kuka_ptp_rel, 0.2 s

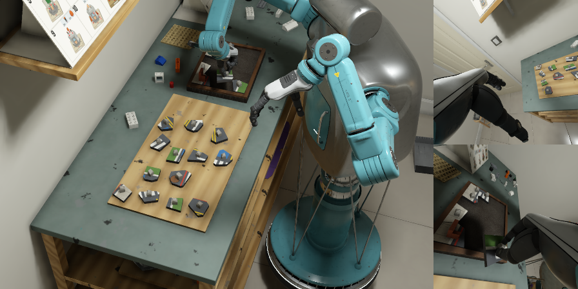R joints 121 45 -124 114 -68 101 23, 368 -295 121, 1 0 -100, -78 -62 -1, 2, tips 15 35 124, 16 60 125, 6 44 73. L joints 135 61 -63 107 98 -115 48, 388 310 475, 0 0 -100, -100 0 0, 96, tips 15 12 123, 21 -106 124, 4 -106 125. Torso joints 270. Base. Camera 781 1353 1509, -16 -68 -72, -98 21 2

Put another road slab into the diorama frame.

R: PTP_REL {A1 1.43, A2 8.35, A3 -1.71, A4 1.13, A5 2.19, A6 -0.03, A7 6.80}
R: GRIP(0.0)
